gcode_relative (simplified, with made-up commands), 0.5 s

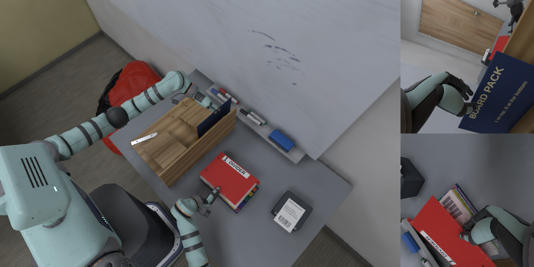R 479 -199 845, 99 6 -9, -8 -15 -98, 0, tips 12 35 104, 17 43 105, 2 43 104. L 685 31 990, 40 -31 -86, 0 94 -34, 14, tips 13 -26 104, 18 -53 105, 3 -53 105. Base. Camera 308 -381 1872, 26 37 -89, 73 -68 -8

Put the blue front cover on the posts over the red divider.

T1 G91 G1 X-0.4 Y-2.8 Z-3.7 A0.8 B0.1 C0.1 S0.0
T2 G91 G1 X0.2 Y-2.7 Z-17.6 A0.0 B0.0 C0.0 S14.3
